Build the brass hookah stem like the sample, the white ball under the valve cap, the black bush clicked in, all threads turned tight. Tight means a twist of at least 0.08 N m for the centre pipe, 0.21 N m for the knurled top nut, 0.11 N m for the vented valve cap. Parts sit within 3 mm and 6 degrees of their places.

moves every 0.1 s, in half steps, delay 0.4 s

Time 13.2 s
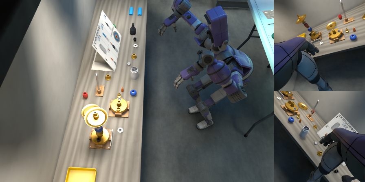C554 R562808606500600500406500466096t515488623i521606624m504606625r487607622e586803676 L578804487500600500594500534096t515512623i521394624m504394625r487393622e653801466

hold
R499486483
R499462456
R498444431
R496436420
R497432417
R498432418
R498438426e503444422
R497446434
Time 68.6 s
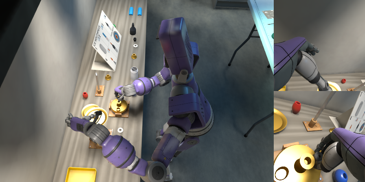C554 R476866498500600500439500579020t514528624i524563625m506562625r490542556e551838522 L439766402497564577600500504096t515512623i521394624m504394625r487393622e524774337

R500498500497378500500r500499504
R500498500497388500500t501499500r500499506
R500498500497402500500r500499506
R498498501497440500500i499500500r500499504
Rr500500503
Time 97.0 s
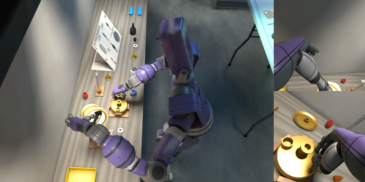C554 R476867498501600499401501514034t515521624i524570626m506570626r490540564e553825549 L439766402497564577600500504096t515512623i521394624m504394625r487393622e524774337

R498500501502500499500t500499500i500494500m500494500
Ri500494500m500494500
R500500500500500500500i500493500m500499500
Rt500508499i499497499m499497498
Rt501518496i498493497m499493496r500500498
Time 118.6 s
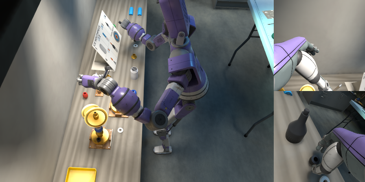C554 R501873666500600500579500562042t515519624i524575625m506576625r490540566e537828599 L443766464496564576600500506096t515512623i521394624m504394625r487393622e529774401

R500500500t500505500i500495500m500495500
Rt500505500i500495500m500495500
Rt500505500i500495500m500495500
Rt500500499i500495500m501500500
Rt500504499i500498499m500499499
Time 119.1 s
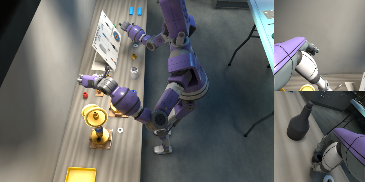C554 R501877666500600500579500562029t515524625i524567625m506568625r490540566e536828599 L443766464495564576600500506096t515512623i521394624m504394625r487393622e529774401

Rt501511497i499497498m500496498r500501498
Rt502517496i499495498m499493498r500500497
Rt501513497m500494498
Rr500500497
R500496500m500493497r500500497
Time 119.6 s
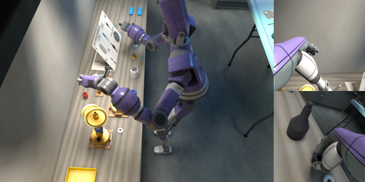C554 R501877666500600500579500562022t515526624i524562626m507565625r490540566e536828599 L443766464496564576600500506096t515512623i521394624m504394625r487393622e529774401

R499476498500498500500i499494498
R496458495500492500500t501513496r500501497
R489454479502474503500
R479462460505456504500i498494498r500501497e547532476
R472468444504440505500t501515496i498493498m499493497r500501497
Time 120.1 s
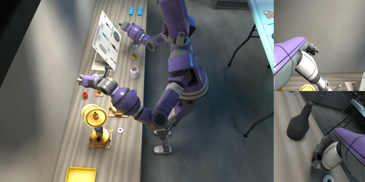C554 R501877666500600500579500562020t515529624i524563625m507564625r490540562e536828599 L443766464496564576600500506096t515512623i521394624m504394625r487393622e529774401

R467466437504430505500t501516495i498492498m499492497
R463464435502428506500r500501498
R463462435501428504500r500501499
R464460434500428503500
R465458431500428503500e542504508
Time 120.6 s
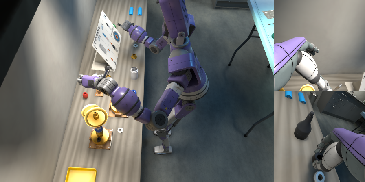C554 R497867659497600502558499581019t515529624i523562625m506564625r490542558e545833595 L443766464496564576600500506096t515512623i521394624m504394625r487393622e529774401

R462456431498428501500e535498516
R462456431499428498500e521494521
R462454431499428498500e511492524
R461454429499428498500e504490528
R458452429499430498500e490486530
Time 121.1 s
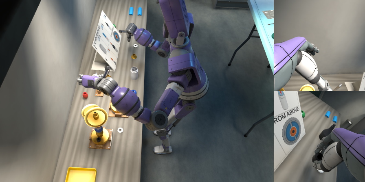C554 R487857641493600501497499600019t515529624i523562625m506564625r490543556e558837592 L443766464496564576600500506096t515512623i521394624m504394625r487393622e529774401

R458450429500428497500
R458452426502428496500
R457450427503428498500
R458450429503432498500
R462454434503436498500
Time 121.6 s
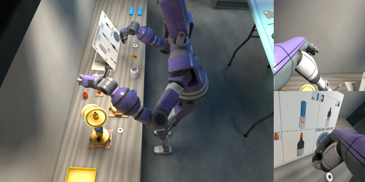C554 R478845623496600497438500578019t515529624i523562625m506564625r490543556e560835598 L443766464495564576600500506096t515512623i521394624m504394625r487393622e530774401

R468464446502448499500
R476474463502464499500
R487486483500482500500
hold
R498498501
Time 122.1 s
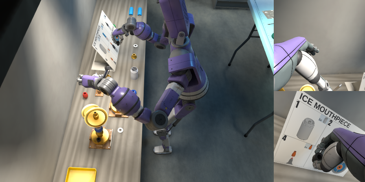C554 R468833604500600500404500528019t515529624i523562625m506564625r490543556e550829605 L443766464496564576600500506096t515512623i521394624m504394625r487393622e530774401

hold
hold
B500502500
B499505500
B499509500
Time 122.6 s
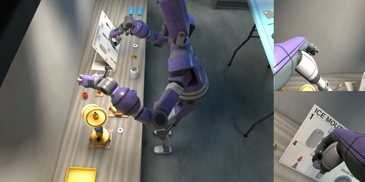C554 R465830599500600501401500511019t515529624i523562625m506564625r490543556e546827607 L443766464496564576600500506096t515512623i521394624m504394625r487393622e529774401

Rt500516495 B498513500
B498517500
R500500497 B497520499
B497524499
B497527499
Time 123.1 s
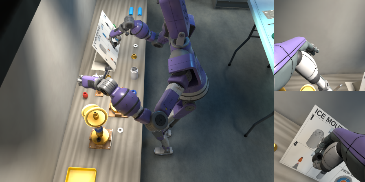C554 R465830597500600500401500511019t515529624i523562625m506564625r490543556e546827605 L444766463496564576600500506096t515512623i521394624m504394625r487393622e530774400

B496530500
B496531499
B495534499
B495536499
B495538500
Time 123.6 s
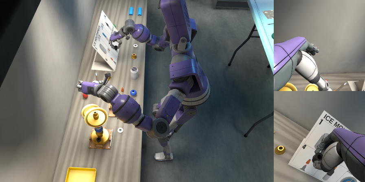C554 R466830586500600500401500511019t514529624i523562625m506564625r490543556e547827594 L445766452496564576600500506096t515512623i521394624m504394625r487393622e530774389

B495540499
B495540499
B495541499
B495540499
B495541499
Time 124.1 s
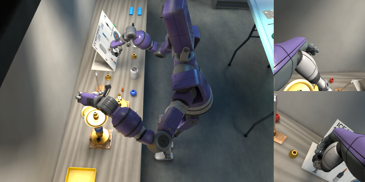C554 R468830569500600500401500512019t514529624i523562625m506564625r490543556e550827576 L446766434496564576600500506096t515512623i521394624m504394625r487393622e532774371

B495541499
B495540499
B495538499
B495537499
B495535500
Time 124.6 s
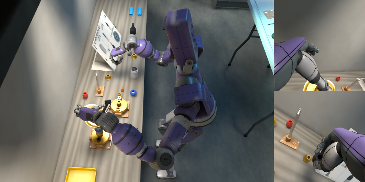C554 R470830548500600500401500512019t514529624i523562625m506564625r490543556e552827555 L448766414496564576600500505096t515512623i521394624m504394625r487393622e534774350

B495532500
Rt502515496i499491497m500491497 B496529500
B497527499
B497524499
B497521499
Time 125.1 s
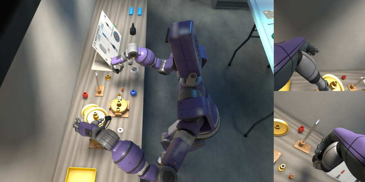C554 R472830529500600500401500512019t514529624i523562625m506564625r490543556e554827536 L450766394496564576600500505096t515512623i521394624m504394625r487393622e535774331

B498518500
B498514500
B499510500
B499506500
hold
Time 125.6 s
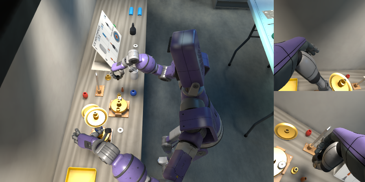C554 R474830515500600501401500512019t514529624i524562625m506564625r490543556e555827522 L451766381497564577600500505096t515512623i521394624m504394625r487393622e536774317

hold
hold
hold
hold
R501502494
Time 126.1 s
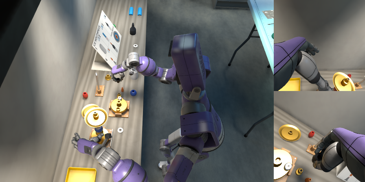C554 R474830510500600500401500512019t514529624i524562625m506564625r490543556e556827517 L451766376496564577600500505096t515512623i521394624m504394625r487393622e537774312

R501518469500498500500
R500536437
R500552409500496500500
R501560393
R501564390498496501500
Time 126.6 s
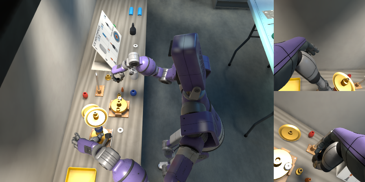C554 R474830510500600500401500512019t514529624i524562625m506564625r490543556e556827517 L451766376496564576600500505096t515512623i521394624m504394625r487393622e537774313

R503566396498496501500
R503562419500496500500
R502554443500496500500
R501530472
hold
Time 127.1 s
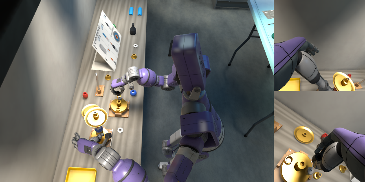C554 R475842489500600500400500510019t514529624i524562625m506564625r490543556e559834506 L451766376496564576600500505096t515512623i521394624m504394625r487393622e537774312

hold
hold
hold
hold
R500500503
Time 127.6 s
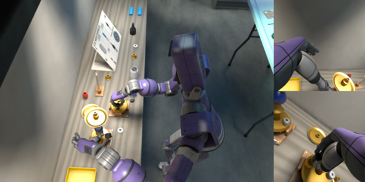C554 R475853476500600500400500507019t514529624i524562625m506564625r490543556e562837499 L451766376496564576600500505096t515512623i521394624m504394625r487393622e537774312

hold
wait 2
R499516498
R498532497
R499532496
R499522498
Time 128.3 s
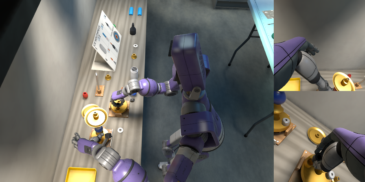C554 R475853476500600500400500507019t514529624i524562625m506564625r490543556e562837500 L451766376496564576600500505096t515512623i521394624m504394625r487393622e537774312

R499516498
R500514500
hold
Rt503516495i499492497m500491496
R500500500
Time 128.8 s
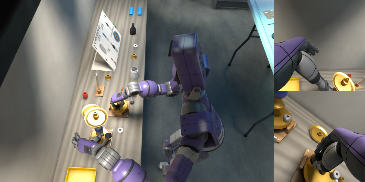C554 R475859476500600500400500507019t514529624i524562625m506564625r490543556e564838499 L451766376496564576600500505096t515512623i521394624m504394625r487393622e537774312

hold
Rt502520494i498491497m499490496
Rt504531488i497486495m499486493
Rt504534486i497484494m499484492
R500508500
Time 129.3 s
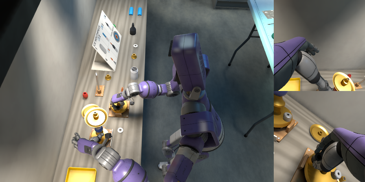C554 R475860476500600500400500507019t515528624i524561625m507563625r490543556e565838499 L451766376496564576600500505096t515512623i521394624m504394625r487393622e537774312

R500514500i498483494
R502518499
R500514500
R502518499
R502522499
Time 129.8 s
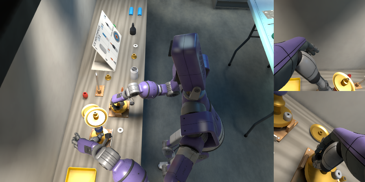C554 R475861476500600500400500507018t515529624i523561625m507563624r490543556e565838499 L451766376496564576600500505096t515512623i521394624m504394625r487393622e537774312

R502528499
R503530500
Rt504535485i497486494m499486495
R503524500
R503516500
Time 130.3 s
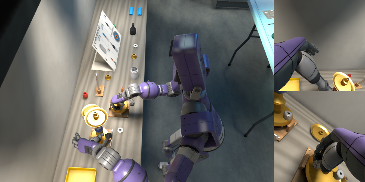C554 R474863476499600500400499507017t515529624i524560625m507562624r490543556e566838499 L452766376496564576600500505096t515512623i521394624m504394625r487393622e537774312

R503506500
R503498500
R503490500
R503490500
Rm499484493
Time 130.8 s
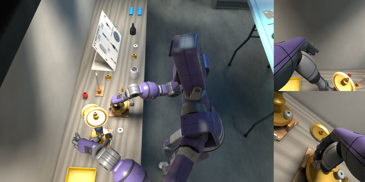C554 R474863475499600500400499507017t516529624i523559624m506562623r490543556e566838499 L451766376497564577600500505096t515512623i521394624m504394625r487393622e537774312

hold
hold
hold
hold
R500498497t503527490i498489496m499488495
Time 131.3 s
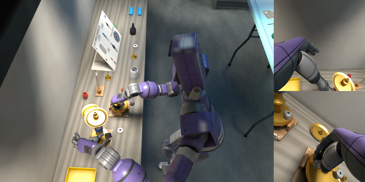C554 R475862476500600500400500507017t515529624i523560624m506563624r490543556e566838499 L451766376496564576600500505096t515512623i521394624m504394625r487393622e536774312

R500496497t501509498i499496499m500496499
R500476497t500499500i500501500m500501500
R497452500t500499500i500501500
R490436510499504498500t500499500i500502500m500501500
R481436522499508498500t500495500i500506501m500506501r500499503
R462430542494514499500t500490500i500512501m500512501r500498506
R444426558493518500500i500513501m500511501r501497507
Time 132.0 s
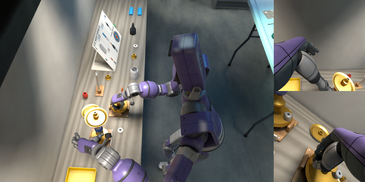C554 R475859475500600500400500507020t515527625i523560625m506564625r490543556e565838499 L451766376496564576600500505096t515512623i521394624m504394625r487393622e537774312

R432426570493522500500r500499506
R429424572493524500500r500500504
R434424571494524502500r500500503
R435422573497528502500
R435426576500532500500
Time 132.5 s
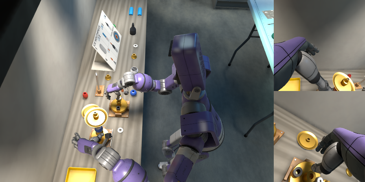C554 R466841485499600496402500518040t515519625i523573626m506575625r490540562e552834500 L451766376496564576600500505096t515512623i521394624m504394625r487393622e537774312

R435430580503536500500
R439448585506540498500
R445470586509542495500
R458492573511536494500
R472508552509526495500
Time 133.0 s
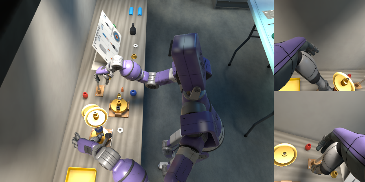C554 R448822503498600493409501541043t515518624i523575626m506576626r490540566e532822503 L451766376496564576600500505096t515512623i521394624m504394625r487393622e537774312

R486512528506516498500
R495506509
hold
hold
R500500500
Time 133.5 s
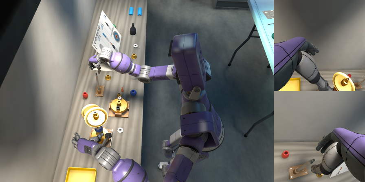C554 R437817521501600499425501566043t515518624i523575626m506576626r490540566e520808505 L451766376496564576600500505096t515512623i521394624m504394625r487393622e537774312

hold
R500512500t500506500i500494500m500495500
R500530500501500502500
R500546500i500494500m500494500
R500548500t500504500i500493500m500494500
R500544500t500504500i500493500m500494500
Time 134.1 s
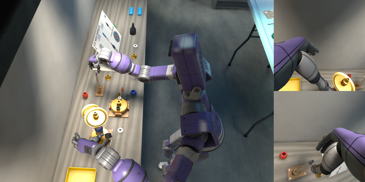C554 R437818522500600500426500567043t515518624i523575626m506576626r490540566e519808505 L451766376496564576600500505096t515512623i521394624m504394625r487393622e537774312

R500538500t500504500i500493500m500494500
R500536500t500505500i500493500m500494500
R501536502t499505500i500493500m500494500
R501528502t499505500i500493500m500494500
R500514500t500505500i500493500m500494500
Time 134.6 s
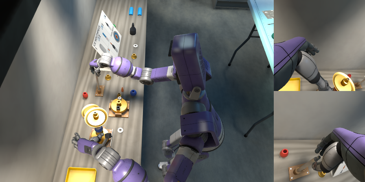C554 R437828522500600500426500567025t515526625i523564626m506566626r490540566e523813504 L451766376497564576600500505096t515512623i521394624m504394625r487393622e537774312

Rt500505500i500493500m500494500
Rt500505500m500494500
Rt500502499m500498499
Rt501507498i499496498m500498498r500500499
Rt502513496i499496498m500496497r500500497
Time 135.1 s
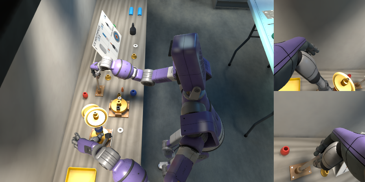C554 R437835522500600500426500567009t515532625i524555627m506557626r490540566e525815504 L451766376496564576600500505096t515512623i521394624m504394625r487393622e537774312

Rt502511497i500497499m500497498
Rt502511497i500499499r500500497
Rr500500497
Rm500496498
R500486500r500500497
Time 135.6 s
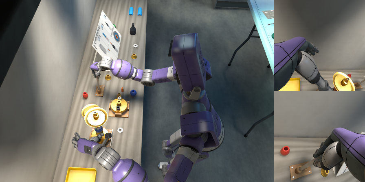C554 R437835522500600500426500567005t514532625i523549625m506555625r490540564e525815503 L451766376497564576600500505096t515512623i521394624m504394625r487393622e537774312

R500462500
R500440500r500501497
R500436500500498500500
R503446490508488494500t503511497m500495498
R504468472521472484500t503512496r500501499
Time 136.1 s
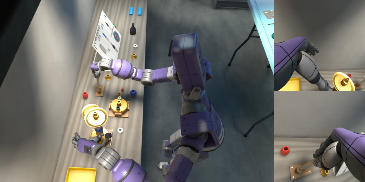C554 R437833522500600500426500567005t514533625i524549625m506556625r490540560e525815504 L451766376497564576600500505096t515512623i521394624m504394625r487393622e537774312

R506486455534458476500t503514496i499499499m499494497r500501499
R508496448546452472500
R513500445553450474500t503513496r500501499
R517504444556450477500
R523506444559450482500e517512512
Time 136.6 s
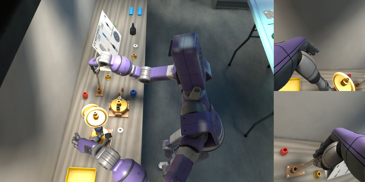C554 R438821518506599510418499557004t515533624i524549625m507556625r490542557e521810504 L451766376496564576600500505096t515512623i521394624m504394625r487393622e537774312

R526506445561450488500e523514520
R530510447558448493500
R532512450554446498500
R535512458549444505500
R539514459546438510500
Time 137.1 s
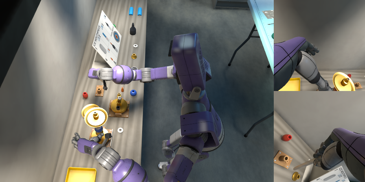C554 R442820506508580560401499516004t515534624i523549625m505556625r490543556e522811505 L451766376496564576600500505096t515512623i521394624m504394625r487393622e537774312

R540514467536434510500
R542514473527428512500e583478598
R541510481516424511500e589452608
R540508487506424505500t501512496i500499499e590428607
R540504489499422498500e583402601
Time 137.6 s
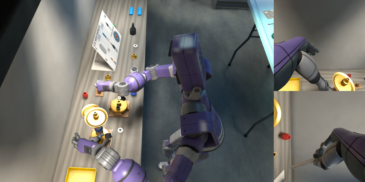C554 R449822495468544584407499464004t515534624i523549625m505556625r490543556e534816516 L451766376497564577600500505096t515512623i521394624m504394625r487393622e537774312

R538502494493424488500
R532498498491434482500
R520490503492452483500
R510490503493468485500t500512496i500501500m500492496
R507492502495472486500
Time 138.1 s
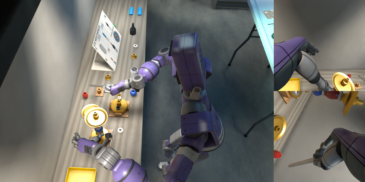C554 R458824489420535548449501414003t515534624i523549625m505556626r490543556e555802541 L451766376496564577600500505096t515512623i521394624m504394625r487393622e537773312

R510492503496472485500
R510492503496474485500
R507490502497480487500
R505494504499484486500
R505494504501484484500e488466501
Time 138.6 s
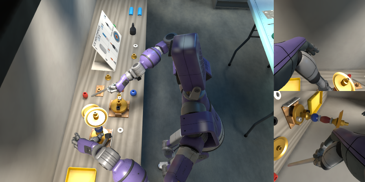C554 R463824487414549514485501401003t515535624i523549625m506556626r490543556e561781551 L451766376497564576600500505096t515512623i521394624m504394625r487393622e537774312

R507494502501484484500
R507492500499484486500
R508492497499482486500
R509490498501478482500
R512484499506466465500
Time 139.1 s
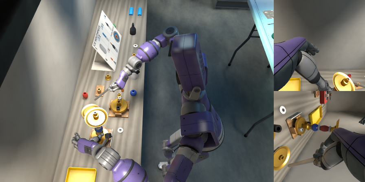C554 R465823488420560499502501400003t515535624i523549625m506556626r490543556e559770553 L451766376497564576600500505096t515512623i521394624m504394625r487393622e536774312

R517476499511456449500
R516468498518454441500
R516468498525456438500
R515466496531460436500
R513468497533466442500
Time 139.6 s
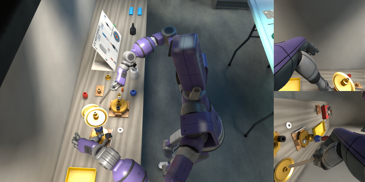C554 R469820487436576485524501403003t515535624i523549625m506556626r490543556e556769552 L451766376496564576600500505096t515512623i521394624m504394625r487393622e536774312

R510472497531474451500
R506480498526482465500e437476448
R504490499517490479500e464482467
hold
hold
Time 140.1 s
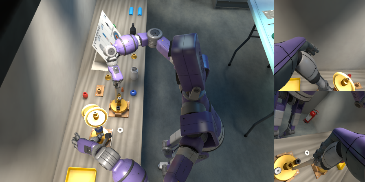C554 R474813487488599491557499418003t515535624i523549625m506556625r490543556e532764540 L451766376496564576600500505096t515512623i521394624m504394625r487393622e536774312

hold
hold
hold
R499500498
R499502498
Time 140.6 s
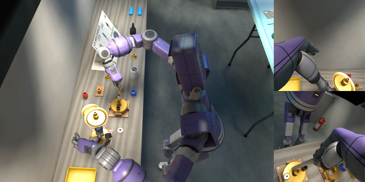C554 R476811487501600500562500421003t515535624i523549625m506556625r490543556e523761533 L451766376496564576600500505096t515512623i521394624m504394625r487393622e537774312

hold
hold
hold
Rt499512496m500491495
Re502480499
